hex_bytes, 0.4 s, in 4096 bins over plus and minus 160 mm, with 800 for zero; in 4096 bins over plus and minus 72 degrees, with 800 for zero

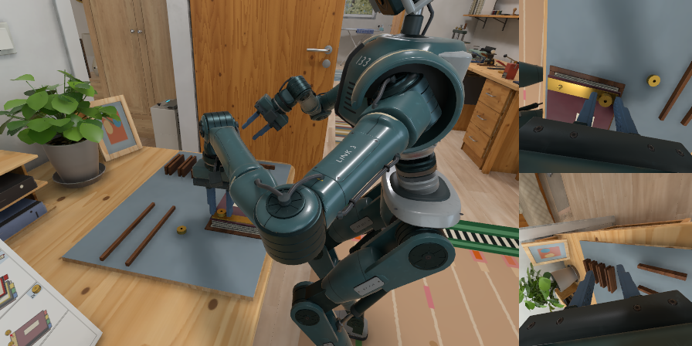R -19 357 936, -70 71 9, 71 70 -8, 40. L -80 424 582, 0 100 0, -98 0 19, 31. Base. Camera 1255, 1 48 88, 100 -3 0

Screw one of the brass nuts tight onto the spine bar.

800800800800800800A2A7FE7FC7FD7FD7FC611B89800800800
